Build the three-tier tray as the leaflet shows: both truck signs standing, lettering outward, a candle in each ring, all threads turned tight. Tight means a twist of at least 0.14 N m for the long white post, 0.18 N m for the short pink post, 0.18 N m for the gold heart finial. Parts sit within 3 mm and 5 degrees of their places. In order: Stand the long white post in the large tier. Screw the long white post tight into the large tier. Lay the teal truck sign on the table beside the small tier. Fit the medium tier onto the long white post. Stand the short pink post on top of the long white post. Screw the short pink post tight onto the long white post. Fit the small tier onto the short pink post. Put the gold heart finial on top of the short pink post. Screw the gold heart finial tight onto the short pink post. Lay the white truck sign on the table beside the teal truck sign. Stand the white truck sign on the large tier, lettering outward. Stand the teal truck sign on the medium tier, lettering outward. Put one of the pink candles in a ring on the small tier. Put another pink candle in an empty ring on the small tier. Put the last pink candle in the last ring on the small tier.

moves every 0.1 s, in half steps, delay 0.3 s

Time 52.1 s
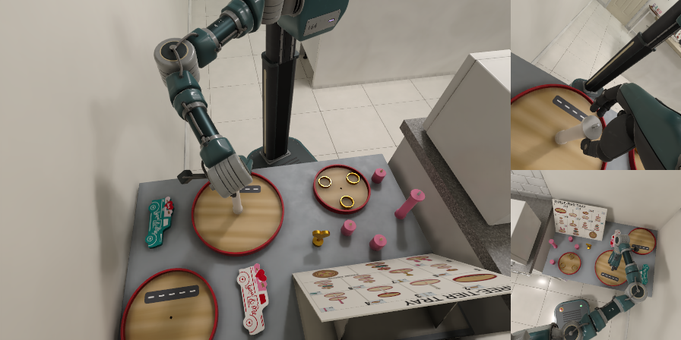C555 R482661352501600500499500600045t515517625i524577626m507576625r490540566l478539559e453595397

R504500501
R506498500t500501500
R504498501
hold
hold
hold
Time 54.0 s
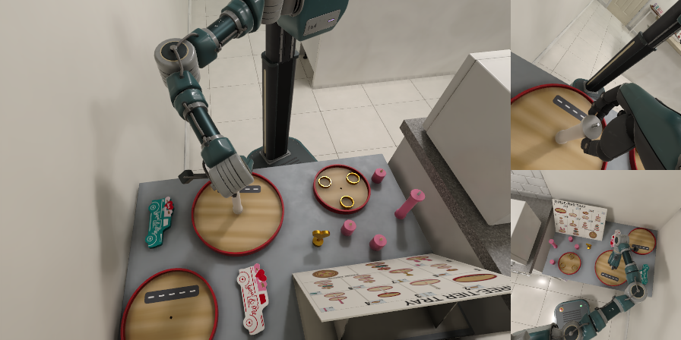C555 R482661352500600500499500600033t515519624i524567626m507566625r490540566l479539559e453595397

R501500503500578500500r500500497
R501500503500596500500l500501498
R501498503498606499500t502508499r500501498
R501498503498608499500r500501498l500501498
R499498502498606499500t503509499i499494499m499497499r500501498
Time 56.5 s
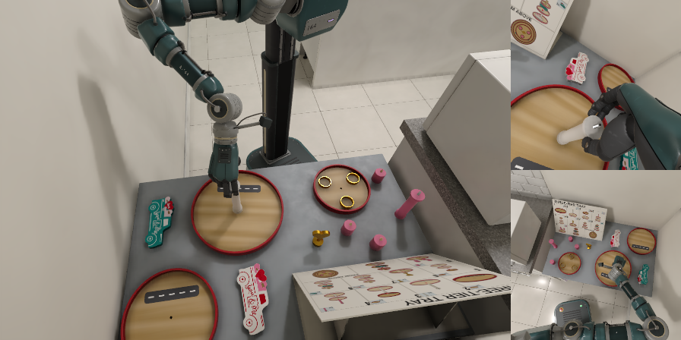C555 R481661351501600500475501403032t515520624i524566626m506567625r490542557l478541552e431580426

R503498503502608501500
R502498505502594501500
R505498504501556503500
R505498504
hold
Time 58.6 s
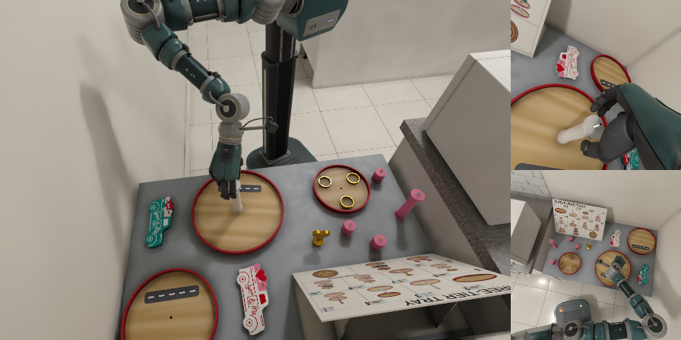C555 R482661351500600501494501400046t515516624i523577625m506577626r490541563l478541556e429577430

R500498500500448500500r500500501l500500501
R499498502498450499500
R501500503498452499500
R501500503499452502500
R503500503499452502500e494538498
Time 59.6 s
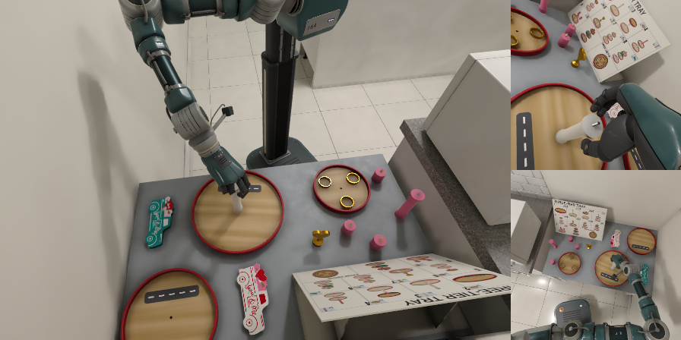C555 R482661351500600500582500443045t515517624i523577625m507576626r490541566l479539560e430580429

R503498503500394500500
R501500504500394500500
R501498504499394502500
R499498504499394502500
R499500504499392502500e559524434
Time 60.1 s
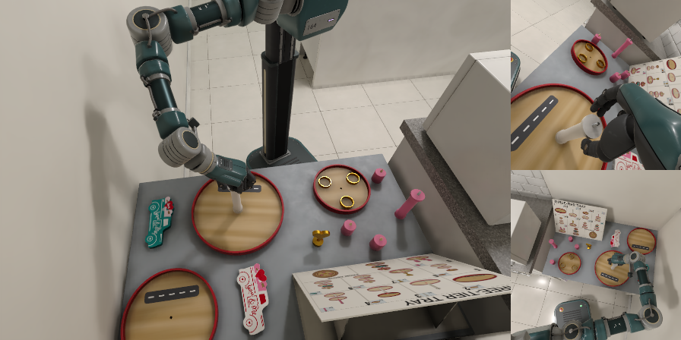C555 R483661351500600500596500526045t515517624i523577625m507576626r490541566l479539560e438589413

R501500504501392503500
R501498503499394504500
R499500502499404504500
R499500504499440502500
R499500504499476502500
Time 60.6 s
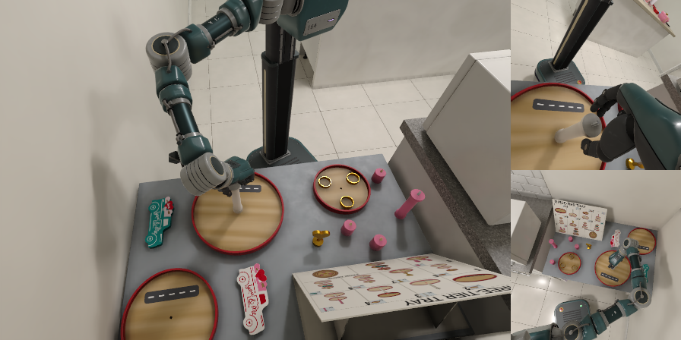C555 R483661351501600500534499594045t515517624i523577625m507576626r490541566l479539560e451595399

R499500502499496502500
hold
R501498503
hold
R500498506
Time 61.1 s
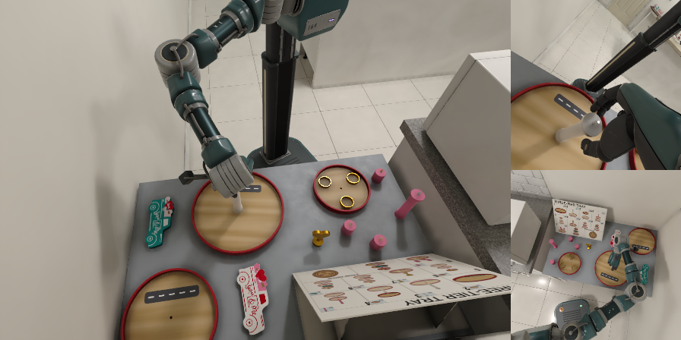C555 R482661351500600500498500600045t515517624i523577625m507576626r490541566l479539560e454596397

R499500508
hold
hold
R501498503
hold
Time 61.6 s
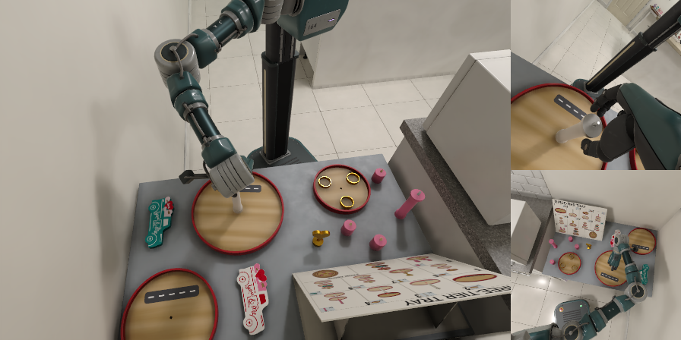C555 R482661352500600500499500600045t515517624i523577625m507576626r490541566l479539560e453595397

Rt500503500i500497500m500496500
Rt500505500i500495500m500494500
Rt500505500
Rt500501500i500495500m500494500
Rt500499500i501495500m500494500
Ri501495500m500494500
Rt500502500i500499500m500499500
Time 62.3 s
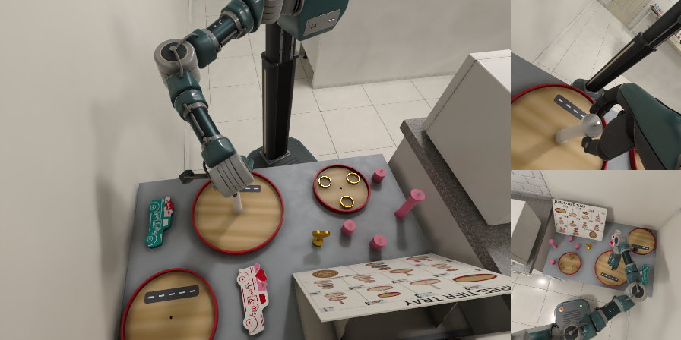C555 R482661352500600500499500600035t515520625i523570625m507569626r490541566l479539560e453595397

Rt501507499i499499500m499498499r500500499l500500499
R501500503500506500500t501510498i499498499m499498498r500500497l501500497
R501498503500530500500m500497498e494492504
R501498504500558500500i500496499m500495499r500500497
R501498504500584500500t501508499m500496499r500500497l500500498
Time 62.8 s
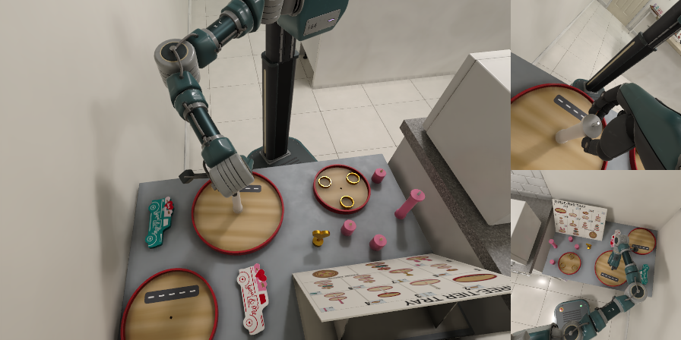C555 R482661352500600500500500600033t515521624i524569626m506567626r490541565l479539558e453595397

R501498504500602500500i499495499l500500498
R501498504498612499500r500500497l500500498
R501498504498614499500i499497499l500501498
R501498504501614498500
R501498504501614498500t504509499r500501498l500501498
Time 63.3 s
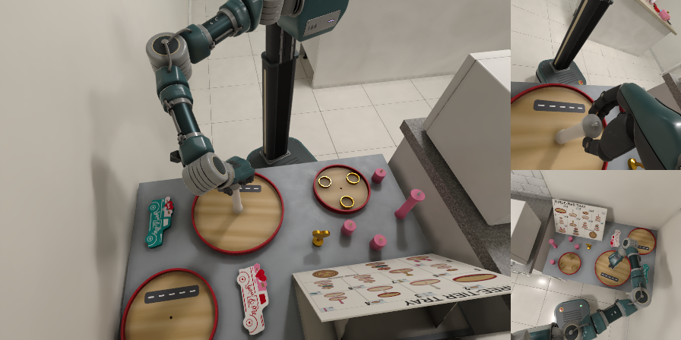C555 R483661352500600500575501566032t513520624i523568625m506566625r490540560l479539555e445593405

R500498506498614499500
R500498506498612499500e457464576
R500498506499602497500t505509499r499501499l500501500
R501498504499594497500
R502498505500580500500
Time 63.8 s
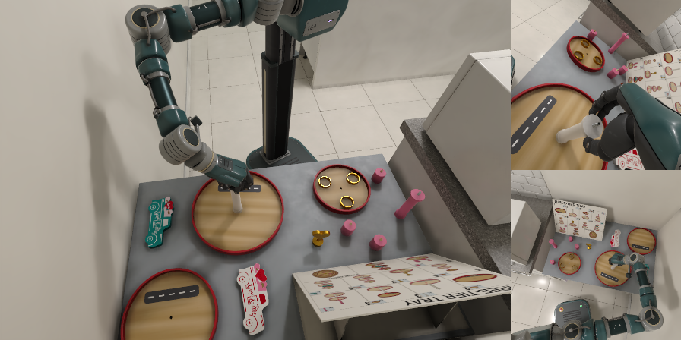C555 R482661351499600500596501473032t513521624i523568625m506567625r490541558l478540552e432584424

R504498506500564500500e500458513
R505498504500550500500
R505498504500546500500e508460494
R505498504498546499500
R506498506498546499500
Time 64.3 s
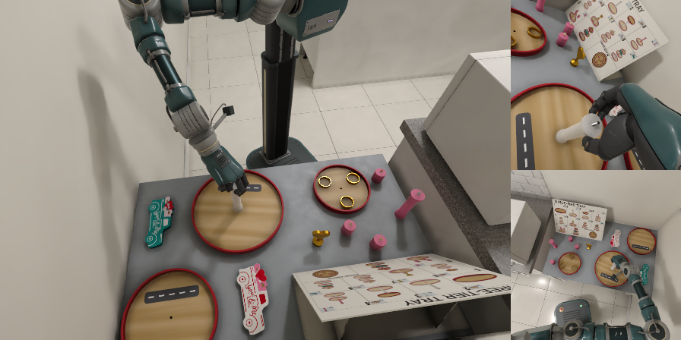C555 R481661351500600501566501425032t515521624i523569625m506567625r490542557l478541552e429575431

R507498505500548500500
R507498505500550500500
R506498502498550499500
R506498502498556499500
R504498501500578500500
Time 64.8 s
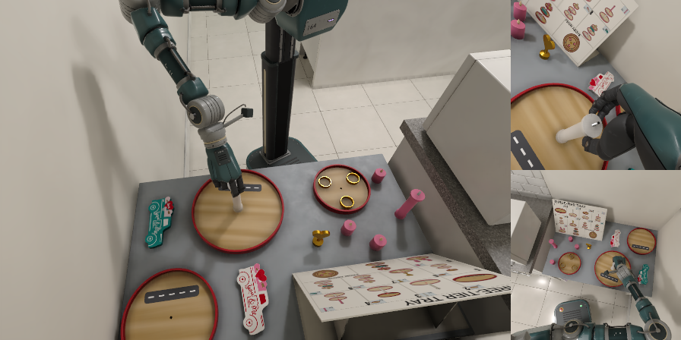C555 R481661352500600501529501404032t514521624i523569625m506567625r490542557l478541552e430572431

R502498501499590502500
R503496499499562502500
hold
Rt501509499
R501498503
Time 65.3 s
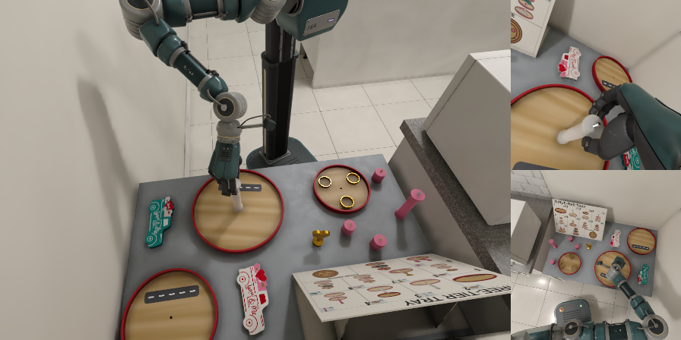C555 R482661352500600500470501404032t516521625i523568625m506568626r490542557l478541552e431579426

Rt500513498i500497500m500493498
Rt501521495i499493499m500489497r500500501
R499498502498506499500t501524494i499491498m500488496r500501500
R499500502500522500500t501519495i499494498m500490496r500501499l500500499
R499500502500542500500t501517496i499495499
R499502502500564500500t502518496
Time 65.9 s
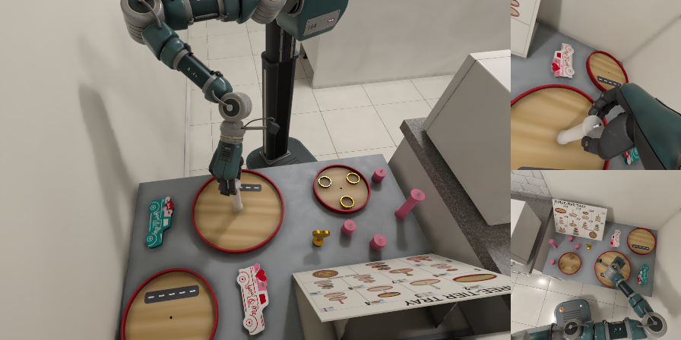C555 R482661352500600500469500405031t516521625i523566625m506568626r490542558l478541552e431579425

R499502502500576500500t503519495m499489496
R499502502500582500500t505521495i499493498m499488496
R499502504502576501500t508521495m499489496
R501500504501548503500r500501499
R504500501t511520496m499491497
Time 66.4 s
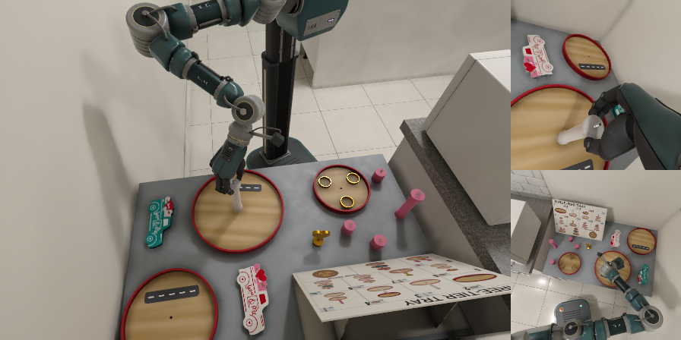C555 R481661352501600500428500431031t510521624i523567625m507568625r490543557l478541552e436588415

hold
Rt512518496
Rt509513498i499494499m500495498
Rt502504500i500498500m500499500
Rt499500500i500501500m500501500
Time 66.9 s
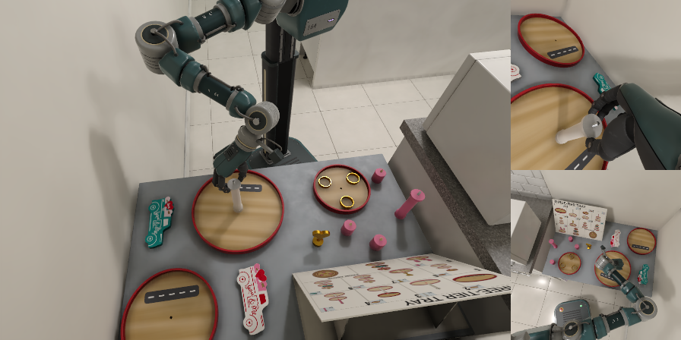C555 R481661352499600500411500453029t509522624i524568625m506566625r490543556l478541551e439592411

Rt499499500m500502500
Rt500498500i500502500m500503500
R502500501t500498500i500502500m500503500
Rt502494500i500507500m500509500r500499502l500500501
Rt504493500i500508500m500510500r500498503
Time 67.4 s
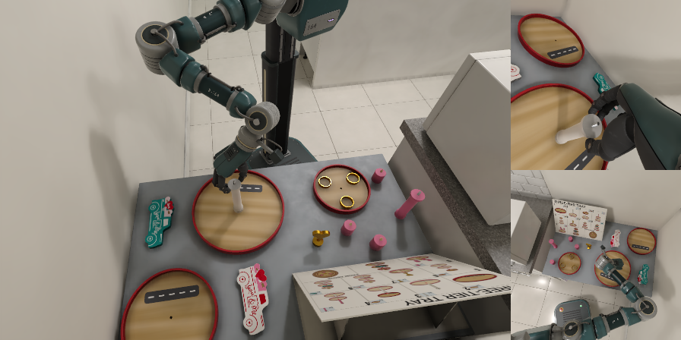C555 R481661352499600500411500454033t509520624i524569625m506567625r490544556l478541551e440592411

Rt505496500m500507500r500498507l501498505
Rt504500500m500503500r500499504l501499503
R501496503l501497504
R501482503i499501500r500500502l501499503
R501468503
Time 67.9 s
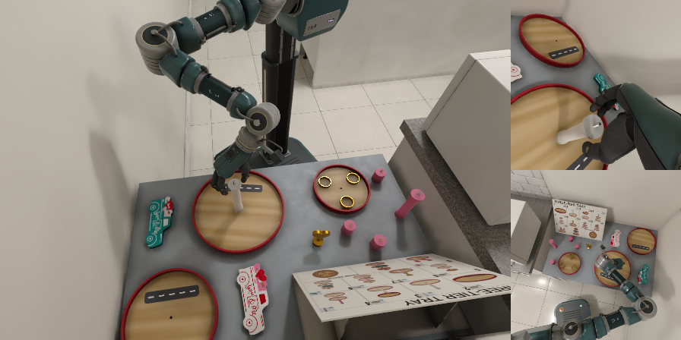C555 R481662352500600500412500453049t513514624i524577626m506578625r490541561l478540555e440592411

R501456503r500500502
R501458504r500500502l500500502
R501472504
hold
Rr500499501
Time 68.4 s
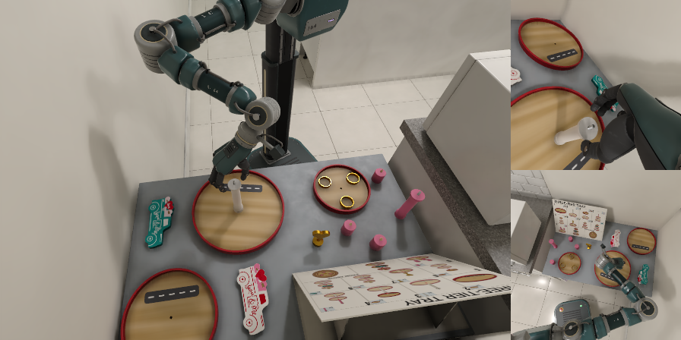C555 R481655352499600500412500453049t514515624i523578626m506578625r490541564l479539558e439590412

hold
R497496503t501497500i500503500m500504500
R482484509498504499500t501491500i500509500m500509500
R461478510498506499500t500486500i500514500m500514500
R430492505498508499500t500486500i500513500m500513500
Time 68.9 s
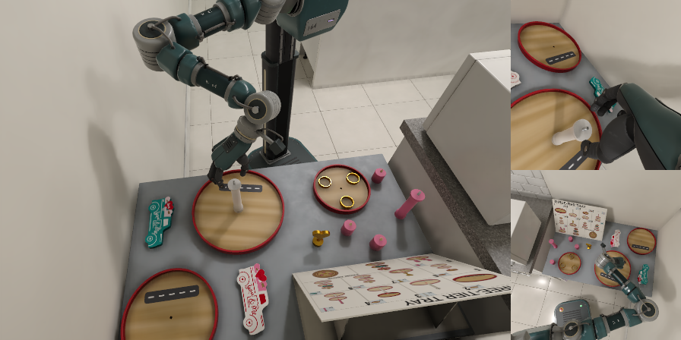C555 R481653352500600500412500453050t515515624i523579626m506579625r490540566l479539560e438590413

R410514496500510500500
R400532491500512500500
R399542486500512500500
R400548484498512499500
R404552484498514499500
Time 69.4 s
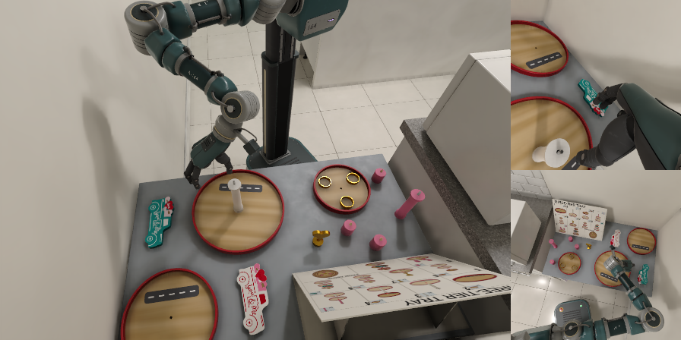C555 R460655351500600500408500462082t515498624i523595626m506595625r490540566l479539560e433582422

R406558484499514502500
R409562483499514502500
R410566484500516500500
R416568486500516500500
R428566488500516500500
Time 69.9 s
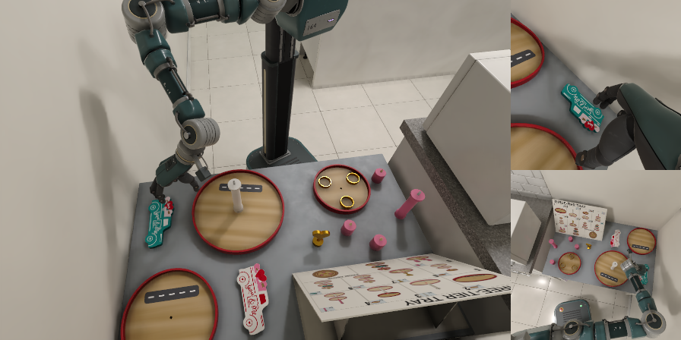C555 R437668347500600500404500472082t515498624i523595626m506595625r490540566l479539560e432581423

R444562491499514502500
R461554495499510502500
R475542500499506502500
R489522502500504500500
hold
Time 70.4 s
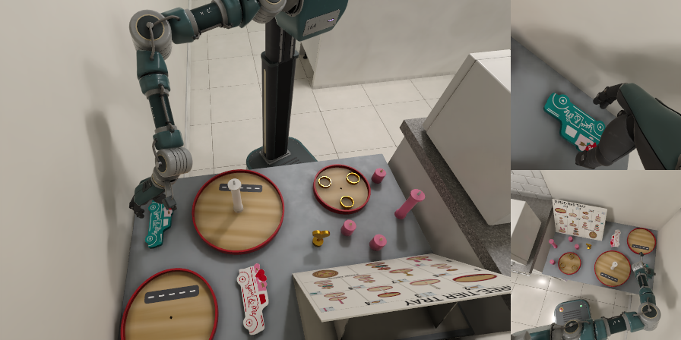C555 R419686343500600500401500485082t515498624i523595626m506595625r490540566l479539560e436589416

R501498503
hold
R501504503
R502526505
R501548509500502500500
R502552507
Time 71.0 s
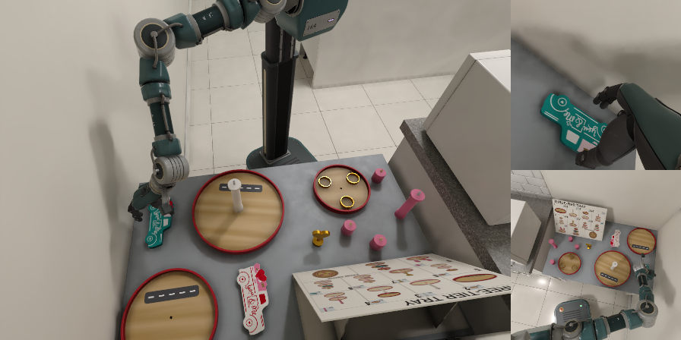C555 R418689343500600500401500486082t515498624i523595626m506595625r490540566l479539560e437591415

R501540504
R501520503
hold
hold
Rt500502500m500499500
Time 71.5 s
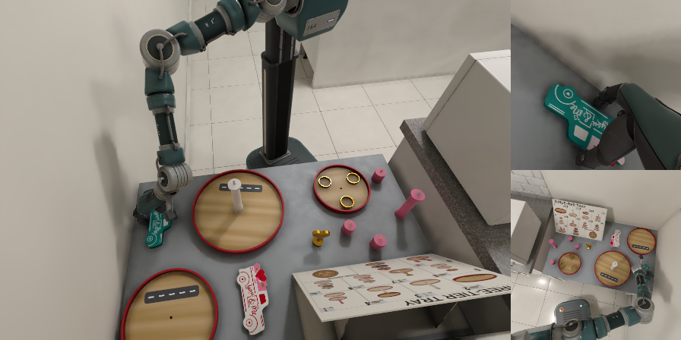C555 R418699344500600500401500487082t515498624i523595626m506595625r490540566l479539560e439597412

Rt500506500i500496499m500495500
Rt500506500i500496499
Rt500506500i500495500m500494500
Rt500506500i500493500
Rt500506500i500493500m500495500
Rt500505500i500494500m500494501
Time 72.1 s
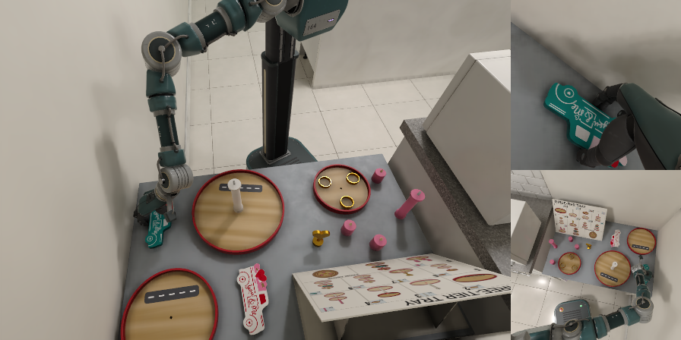C555 R418699344500600500401500487074t515503624i523591625m506593625r490540566l479539560e439597412

R503500503t500501500i500500501
hold
Rm500495500
Ri500501500
Ri500502499m500499500
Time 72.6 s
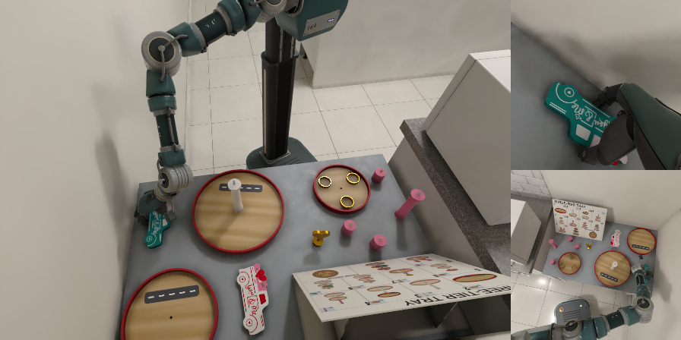C555 R418699344500600500401500487067t515506624i524588626m506589625r490540566l479539560e439597412

Rt500509500i500498500m500497500r500500499l500501499
Rt501516500i500494500m500494500r500500497l501500497
Rt501519499i500492500m500491499
R503488503m500490499r500500497l501501497
R503470503t500518498i499491500m500489499r500500497l501500497
R501464503l501500498
Rr500500497l500500498
R501492503
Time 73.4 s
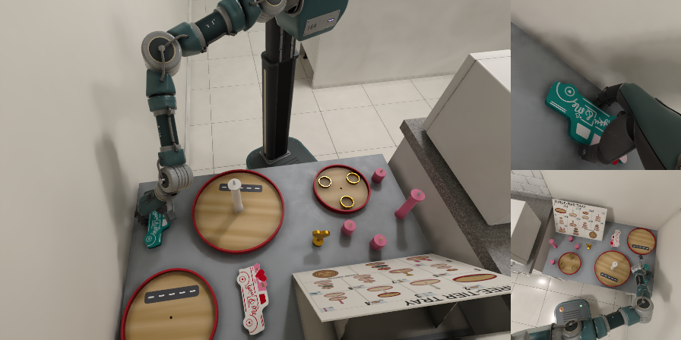C555 R418698344500600500401500487064t515509624i524588625m506588625r490540562l479539556e439596413

Rr500501497l500500498
hold
R504486512499488502500r500501498l500501498
R512468525499472502500
R526458541500452500500
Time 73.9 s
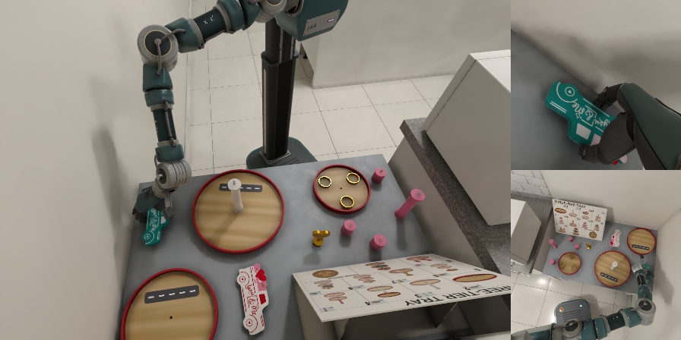C555 R418694344500600500401500487064t515509624i524588625m506588625r490541558l479539553e438594414

R542456550500434500500r499501499l500501499e468432557
R559462555500424500500
R572468555499420497500
R580474557501418498500t501518499r500501499l500501500
R586478557500416500500
